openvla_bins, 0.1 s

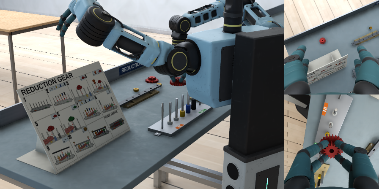R 148 -69 1830, 0 94 34, -97 -8 23, 12, tips 19 -14 130, 19 14 130, -19 14 130, -19 -14 130. L -245 -249 1687, -24 70 67, 86 -17 48, 112, tips 19 66 131, 19 -66 131, -19 -66 131, -19 66 131. Base. Camera 733, 0 -94 -34

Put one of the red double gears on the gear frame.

127 137 124 128 128 128 0 128 128 128 128 128 128 128 128 128 128 128 128 128 128 128 128 128 128 255 128 128 128 128 128 128 128 128 128 128 128 128 128 128 128
